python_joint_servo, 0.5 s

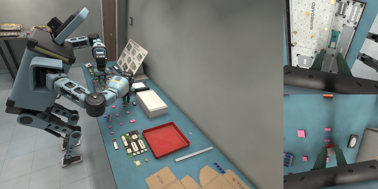R joints 106 59 -75 106 83 -94 -62, 504 -328 51, 1 0 -100, 96 30 1, 23. L joints 131 7 -100 106 97 -78 8, 392 -44 73, 0 -1 -100, -100 0 0, 34. Torso joints 351. Base. Camera 206 -1100 713, 39 72 -58, 90 -42 9
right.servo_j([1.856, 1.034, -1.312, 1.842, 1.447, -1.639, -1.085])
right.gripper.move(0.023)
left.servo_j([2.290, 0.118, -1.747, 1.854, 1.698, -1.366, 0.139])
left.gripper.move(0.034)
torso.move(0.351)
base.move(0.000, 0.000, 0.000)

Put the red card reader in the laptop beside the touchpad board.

right.servo_j([1.850, 0.904, -1.306, 2.170, 1.471, -1.711, -0.438])
right.gripper.move(0.000)
left.servo_j([2.334, 0.550, -1.764, 2.117, 1.696, -1.402, -0.030])
torso.move(0.350)
